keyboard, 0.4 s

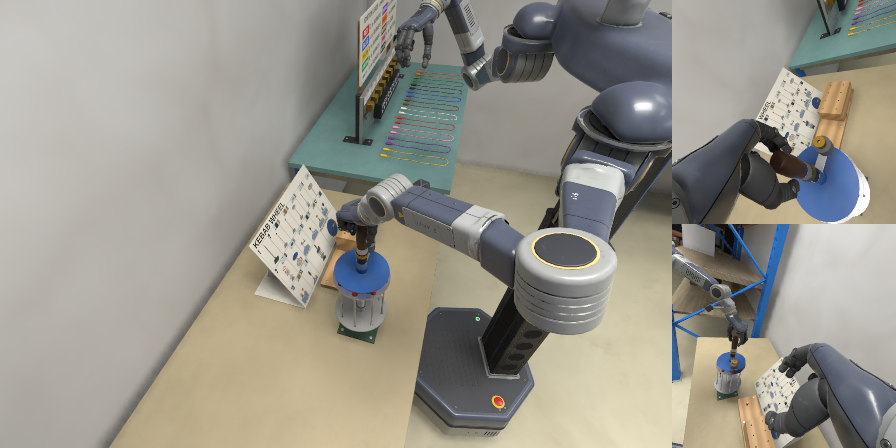R 201 380 992, -3 91 -42, -83 -26 -50, 56, tips 15 11 124, 24 82 125, 7 82 126, -10 40 66, -21 39 60. L 38 625 585, 0 100 -1, 51 -1 -86, 36, tips 15 -21 124, 24 -72 126, 6 -72 126, -10 -39 61, -21 -39 56. Base. Camera 1753, -3 71 71, 100 4 0

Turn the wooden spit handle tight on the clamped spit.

L> d1 f1 q26 ring 0 0 3 little 0 0 1
